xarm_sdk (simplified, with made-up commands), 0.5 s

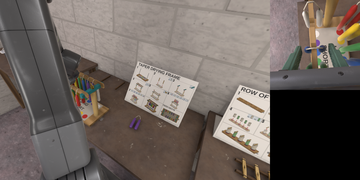R 328 480 201, -1 54 -84, 100 0 -1, 56. Base. Camera 34 -148 649, 69 39 -61, 54 -84 8
arm.set_servo_cartesian([327.7, 480.4, 201.3, -179.4, -32.7, 89.7])
arm.set_gripper_position(436)
base.move(0.0, 0.0, 0.0)

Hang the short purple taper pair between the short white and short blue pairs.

arm.set_servo_cartesian([327.2, 480.3, 202.6, -179.5, -32.8, 89.8])
base.move(0.0, 0.2, 0.0)
